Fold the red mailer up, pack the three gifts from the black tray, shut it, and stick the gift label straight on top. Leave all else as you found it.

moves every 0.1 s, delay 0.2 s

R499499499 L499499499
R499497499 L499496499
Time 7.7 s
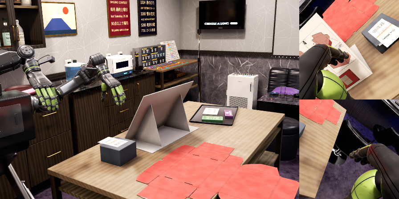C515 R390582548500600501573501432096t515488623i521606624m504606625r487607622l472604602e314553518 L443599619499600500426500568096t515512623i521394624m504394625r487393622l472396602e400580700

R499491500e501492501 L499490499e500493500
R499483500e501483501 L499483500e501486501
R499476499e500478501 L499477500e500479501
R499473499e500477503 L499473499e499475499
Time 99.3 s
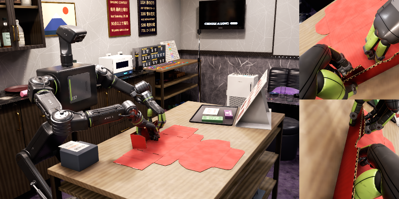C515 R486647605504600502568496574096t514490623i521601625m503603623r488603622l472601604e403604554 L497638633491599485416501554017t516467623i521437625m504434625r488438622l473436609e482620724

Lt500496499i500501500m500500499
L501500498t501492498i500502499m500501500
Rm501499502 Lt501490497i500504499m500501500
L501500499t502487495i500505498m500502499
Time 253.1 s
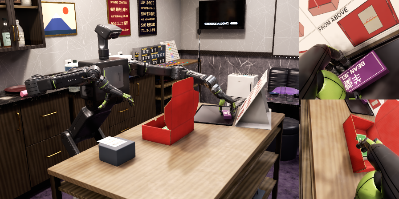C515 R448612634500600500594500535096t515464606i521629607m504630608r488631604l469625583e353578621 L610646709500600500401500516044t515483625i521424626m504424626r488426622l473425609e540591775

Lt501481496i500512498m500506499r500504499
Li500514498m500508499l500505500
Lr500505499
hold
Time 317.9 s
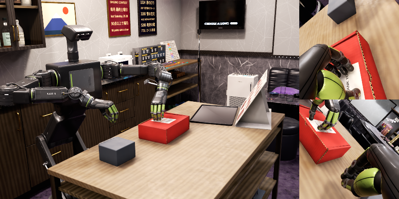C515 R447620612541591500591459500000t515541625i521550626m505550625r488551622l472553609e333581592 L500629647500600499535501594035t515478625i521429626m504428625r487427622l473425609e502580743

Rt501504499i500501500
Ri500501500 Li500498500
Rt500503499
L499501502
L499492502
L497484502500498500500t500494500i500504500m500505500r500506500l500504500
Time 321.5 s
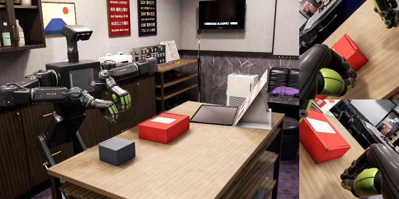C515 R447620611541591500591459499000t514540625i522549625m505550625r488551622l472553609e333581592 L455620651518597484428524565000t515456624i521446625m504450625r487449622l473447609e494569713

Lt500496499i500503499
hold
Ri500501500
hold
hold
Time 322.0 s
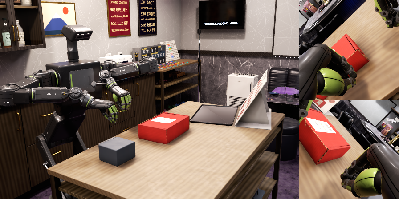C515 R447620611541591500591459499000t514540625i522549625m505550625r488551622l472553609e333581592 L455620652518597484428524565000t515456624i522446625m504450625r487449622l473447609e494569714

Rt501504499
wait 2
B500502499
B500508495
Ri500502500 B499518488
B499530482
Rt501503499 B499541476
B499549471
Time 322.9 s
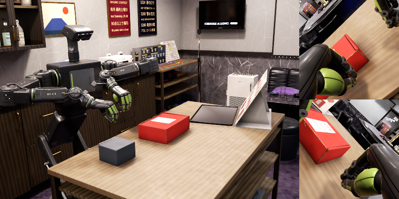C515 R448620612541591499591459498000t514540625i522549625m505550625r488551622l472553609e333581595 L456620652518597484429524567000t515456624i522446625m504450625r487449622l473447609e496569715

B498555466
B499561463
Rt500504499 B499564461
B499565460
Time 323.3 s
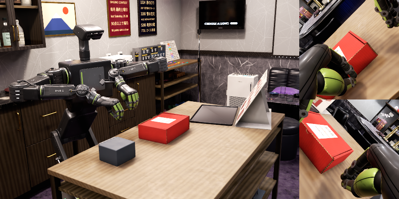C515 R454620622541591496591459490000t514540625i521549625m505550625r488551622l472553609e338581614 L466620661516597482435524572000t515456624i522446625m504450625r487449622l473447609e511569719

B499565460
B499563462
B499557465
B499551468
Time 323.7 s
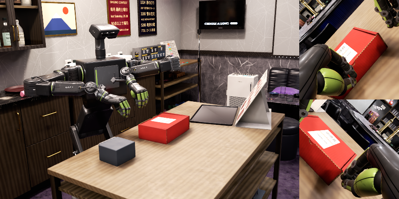C515 R462620632540591491589459479000t514540625i521549625m505550625r488551622l472553609e346581639 L479620670514597480445524580000t515456624i522446625m504450625r487449622l473447609e530569722

B499543473
B499534480
B499524486
B499513492
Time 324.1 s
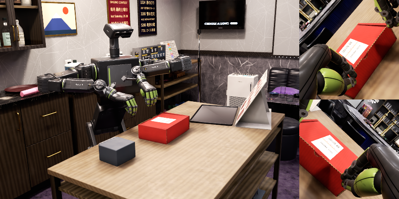C515 R471620640539591487586459471000t514540625i521549625m505550625r488551622l472553609e355581658 L491620676512597479452524585000t515456624i522446625m504450625r487449622l473447609e546569723

hold
hold
hold
Rt501503499
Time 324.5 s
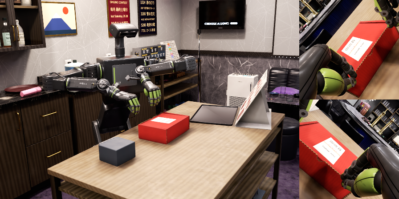C515 R473620643538591486586459468000t514540625i521549625m505550625r488551622l472553609e358581664 L494620678511597479455524586000t515456624i522446625m504450625r487449622l473447609e551569722

hold
hold
hold
Rt501504499
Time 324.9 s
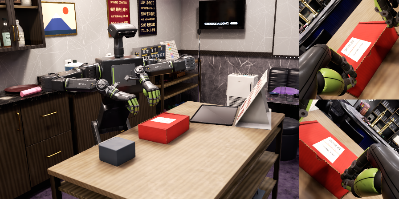C515 R472620642538591486585459468000t514540625i521549625m505550625r488551622l472553609e358581663 L494620677512597479455524586000t515456624i522446625m504450625r487449622l473447609e551569723

hold
hold
hold
hold
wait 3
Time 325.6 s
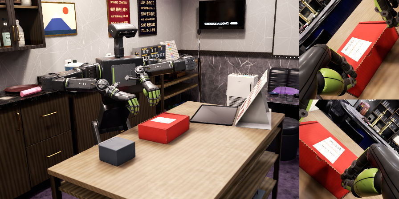C515 R473620642538591486586459468000t514540625i521549625m505550625r488551622l472553609e358581664 L494620677512597479455524586000t515456624i522446625m504450625r487449622l473447609e551569723

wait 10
Rt500503498
hold
hold
R502509500t501505499 L500510500
R505521498 L500521499
R507529497 L499530498
R507531497 L499533497499501500500
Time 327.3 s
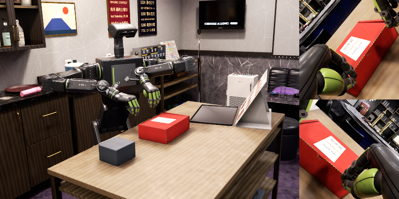C515 R473623642538591486586459468000t514540624i521549625m505550625r488551622l472553609e358582663 L494623677512597479455524586000t515456624i522446625m504450625r487449622l473447609e551570722

R508525496 L502527497e498514498
R509517496499501498500 L505519496498500499500
R510510496498500496500 L509512496496500498500
R509507495499500496500 L510507496496500498500
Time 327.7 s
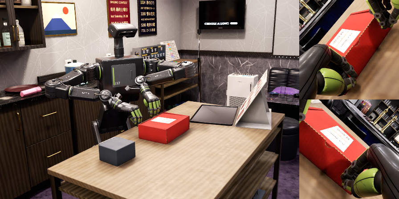C515 R476635639539591486585459468000t514540624i521549625m505550625r488551622l472553609e362590662 L494635675512597478455525586000t515456624i522446625m504450625r487449622l473447609e550578721

R507502497 L507502497
hold
L501499501
Rt500504499
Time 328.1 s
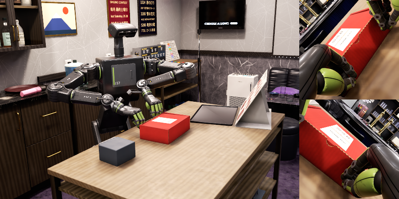C515 R480638638542589484583455469000t514540624i521549625m505550625r488551622l472553609e365595662 L497639673513596474456529585000t515456624i522446625m504450625r487449622l473447609e551580722

hold
Ri501502500
R501499500t501503499 L501499501
R508499496499500499500 L509499496499500499500
R518499491i500502500 L518499491498500499500
R525500488499500498500i500502500 L525500487497500499500
R528500486499500498500i500502500 L529500486497500498500e513495516
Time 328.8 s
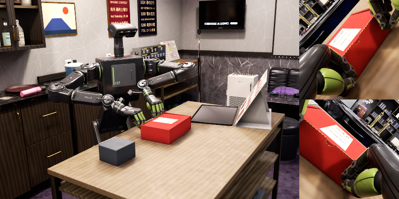C515 R482638636543589484583454469000t514540624i522549625m505550625r488551622l472553609e366595662 L499638672514595473456530585000t515456624i522446625m504450625r487449622l473447609e552580723

R529500485499500498500t500504499 L529499485497500498500e513494516
R529498484499500498500 L529498485497500499500e511497516
R528498484499500497500 L529499485497500499500e511499516
R528499484 L529499485496500498500e509500514
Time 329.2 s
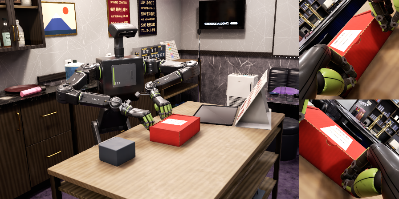C515 R494638628546587483582451469000t514540624i522549625m505550625r488551622l472553609e377596658 L511639664516594469457535583000t515456624i522446625m504450625r487449622l473447609e558578729

R528500485499500498500 L529499484496500498500e507501512
R528498485498500497500 L529499484497500498500e506499510
R528499484 L528499485497500498500
R528499484499500498500 L528499485496500498500
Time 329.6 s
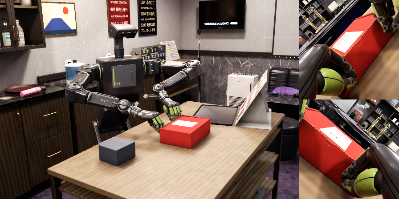C515 R506638621549585482580448470000t514540624i522549625m505550625r488551622l472553609e391594656 L524639656518592465458540581000t515456624i522446625m504450625r487449622l473447609e562578735

R528500484499501497500 L529501485497500498500
R528499484499501497500 L529499485497500498500
R528500484499500498500 L528498485496500498500e502500504
R527498483499500498500 L528498485496500498500
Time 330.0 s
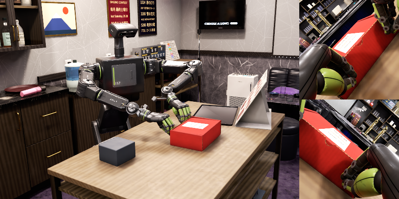C515 R519639613552583481578445470000t514540624i522549625m505550625r488551622l472553609e407589656 L536639648521590461459544579000t515456624i522446625m504450625r487449622l473447609e564578739

R524497485499501498500e544505520 L525499486497500499500
R521497487498501498500 L521499488498500499500
R512498493 L511499493
L503498498499500499500
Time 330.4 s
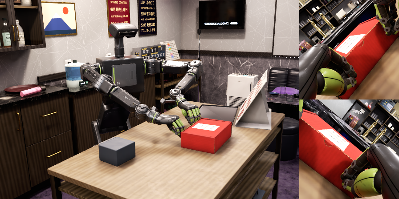C515 R531639604554581480576442471000t514540624i522549625m505550625r488551622l472553609e432586664 L549639640523587456460549577000t515456624i522446625m504450625r487449622l473447609e565579741

hold
hold
hold
hold
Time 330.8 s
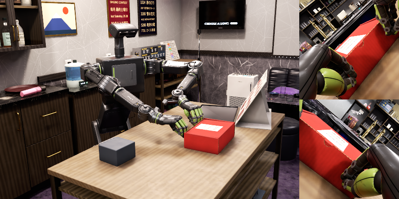C515 R533638604555581479576441472000t514540624i522549625m505550625r488551622l472553609e435587665 L550639640523587456460550577000t515456624i522446625m504450625r487449622l473447609e565580741

L498499500
R497499502 L497499500
R496499502
Rt501504499
hold
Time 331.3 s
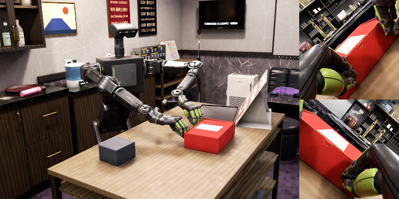C515 R533638604555581479576442472000t514540624i522549625m505550625r488551622l472553609e434587665 L550639640523587456460550577000t515456624i522446625m504450625r487449622l473447609e565580741

hold
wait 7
R492497504t501503499i501504501r500501500 L493490506t500497499i499502499m500500499
R485494508t501496499i501510502m499506500r499506500l499506501e473495484 L489480512t500501500i499500500m500498500r500498500l500498500
R479490511t500487500i501518502m499511500r499514501l499511501 L493470516500498500500t500514501i500489501m500490501r500490500l499487500
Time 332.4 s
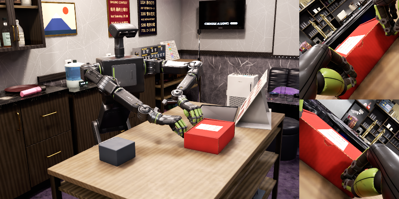C515 R532638604554581479576442472000t514540624i522549625m505550625r488551622l472553609e434587665 L550639640523587456460550577000t515456624i522446625m504450625r487449622l473447609e565580740

R475488514t500495500i500510501m500506500r500505500l500506500 L501463518501496501500t500525501i500479501m500474501r500478500l499475500e505478515
R472488516501499501500t500486500i499514499m500513500r501508499l501509499 L512459520502494501500t500525500i500482500r500475500e506476520
R469488517502499502500t501479500i499521498m500522500r501518499l501519500 L522457521502493502500i500486499m500484499r500483500e506477525
R468489518502500503500t501468500i499530499m500529501r500528500l500531498 L529459522502493502500m500494499l501494499e506480529
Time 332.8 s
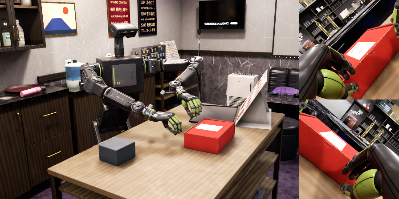C515 R523634609554581479576442472013t514532624i522562627m504558625r487560622l472561610e417586658 L549625647524587457457549576024t515472625i521432626m504434626r487435622l472430610e568573746

R466491518502500505500t501466500i500536498m500532501r500539500l500530496 L533463522503493502500
R465492517502500506500t500475499i500526498m500524501r500526501l500522494 L537468522503493501500
R465493517502500506500t500485498m500519499r500519499l500514494 L540472523502493501500
R466494517503499507500l500508496 L542475523501494501500e503496528
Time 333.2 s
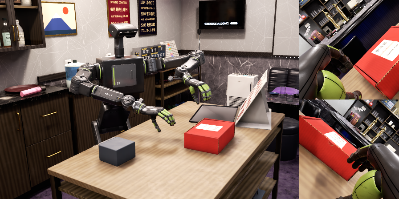C515 R508629617549585481580448470091t515494624i521602625m504596627r488599623l472596606e395583654 L565607657527589464447545572046t515484624i521423625m504423625r487423622l473420609e571564761

R465493517503499507500 L544477523501494501500e502497526
R465493516503500507500 L545480523502494501500e501499523
R465494517503500507500 L545482522502494501500e501502521
R465493516503500507500 L545483522501495501500e500502518
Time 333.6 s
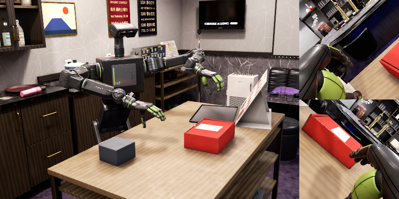C515 R495627624542589484584455469096t515488623i521606624m504606626r487606622l472604602e385576655 L582599665528590467440543568046t515484624i521423625m504423625r487423622l473420609e573563771

R465493516503500507500 L546484522501495501500e500502514
R464494516503500507500 L546484522501495501500e500502510
R465493516503500507500 L546484522501495501500e500501507
R465493516503500507500e476483512 L546485522501495501500e499499505
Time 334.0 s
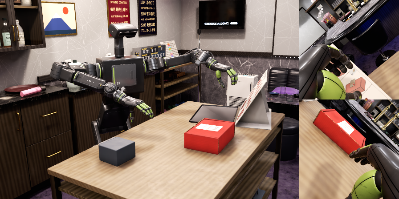C515 R480624632533594487588465467096t515488623i521606624m504606625r487606622l472604602e373566659 L603592674528592472434540564046t515484624i521423625m504423625r487423622l473420609e573564779

R465493516503500507500e472496512 L546485522501495501500e499497502
R465494516503500507500e472503512 L546485522501495501500
R465493516502500507500 L545485522501495501500
R465493515502500507500 L545485522501495501500
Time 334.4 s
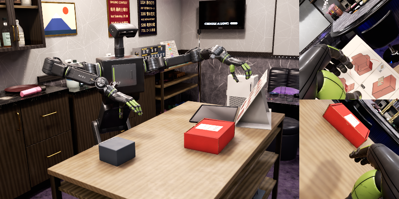C515 R465622640523597491591475466096t515488623i521606624m504606625r487606622l472604602e362560664 L625586682528593475429537560046t515484624i521423625m504423625r487423622l473420609e573564782

R466493515503500507500 L545486521501495500500
R469494514503500507500 L544486521501495500500
R473494512502500506500 L541487519501495500500
R478496509502501504500 L533489515500496500500
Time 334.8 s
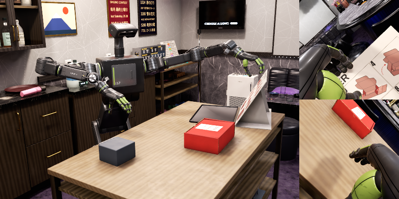C515 R450619648514599494593485466096t515488623i521606624m504606625r487606622l472604602e349560672 L646580691528594479424535555046t515484624i521423625m504423625r487423622l473420609e573562777

R484497506502501503500 L523492511500498500500
R491498503 L512495506
L503497502
hold
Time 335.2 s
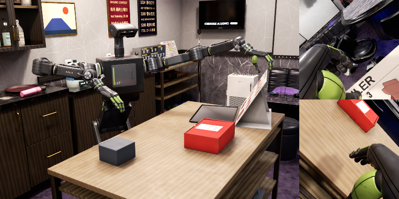C515 R442618652508600497593491465096t515488623i521606624m504606625r487606622l472604602e342562677 L660577697528594481421534552046t515484624i521423625m504423625r487423622l473420609e571560766

L499498501500499500500
hold
hold
hold
